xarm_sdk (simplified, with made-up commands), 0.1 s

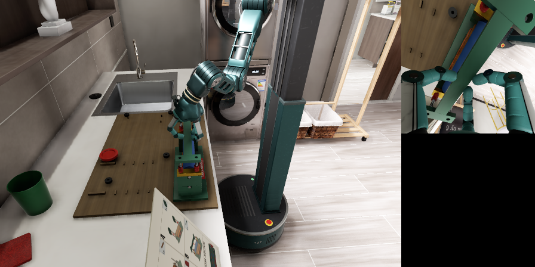R 389 399 176, -4 -2 -100, -100 2 4, 27, tips 0 -31 136, 15 9 134, -15 8 135. Base. Camera 410 1110 672, -6 -83 -56, -100 9 -2
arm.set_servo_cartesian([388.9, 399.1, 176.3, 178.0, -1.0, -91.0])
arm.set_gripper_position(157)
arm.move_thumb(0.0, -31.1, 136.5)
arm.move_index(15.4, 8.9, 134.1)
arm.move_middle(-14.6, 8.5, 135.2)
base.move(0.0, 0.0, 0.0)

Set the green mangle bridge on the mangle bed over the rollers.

arm.set_servo_cartesian([389.4, 398.4, 165.2, 178.0, -1.0, -91.0])
arm.set_gripper_position(71)
arm.move_thumb(0.0, -9.1, 121.7)
arm.move_index(14.4, -3.1, 129.1)
arm.move_middle(-7.6, -5.5, 126.1)
